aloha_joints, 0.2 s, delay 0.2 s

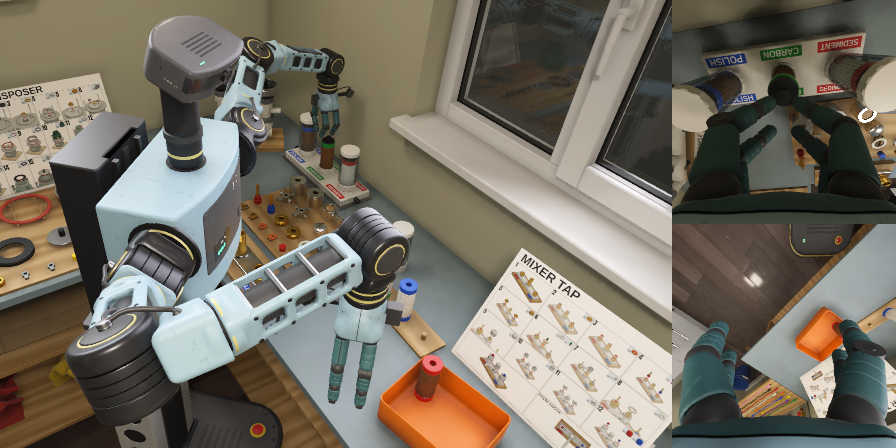R joints 147 59 -123 110 -59 99 135, 401 -266 402, 0 0 -100, 0 100 0, 112, tips 19 -66 131, 19 66 131, -19 66 131, -19 -66 131. L joints 52 111 -82 61 116 -73 75, 177 752 185, 0 0 -100, 60 -80 0, 17, tips 18 17 131, 19 -16 131, -19 -16 131, -19 16 131. Torso joints 718. Base. Camera 412 -782 1061, -9 77 -63, 98 17 8
[0.908, 1.936, -1.425, 1.070, 2.017, -1.272, 1.302, 0.15, 0.018, 0.017, 0.131, 0.019, -0.016, 0.131, -0.019, -0.016, 0.131, -0.019, 0.016, 0.131, 2.567, 1.035, -2.143, 1.916, -1.029, 1.720, 2.351, 1.00, 0.019, -0.066, 0.131, 0.019, 0.066, 0.131, -0.019, 0.066, 0.131, -0.019, -0.066, 0.131, 0.718, 0.000, 0.000, 0.000]

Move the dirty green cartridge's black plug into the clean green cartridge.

[0.915, 1.915, -1.480, 1.065, 2.039, -1.225, 1.295, 0.15, 0.018, 0.017, 0.132, 0.019, -0.016, 0.131, -0.019, -0.017, 0.131, -0.019, 0.017, 0.131, 2.567, 1.035, -2.143, 1.916, -1.029, 1.720, 2.351, 1.00, 0.019, -0.066, 0.131, 0.019, 0.066, 0.131, -0.019, 0.066, 0.131, -0.019, -0.066, 0.131, 0.718, 0.000, 0.000, 0.000]
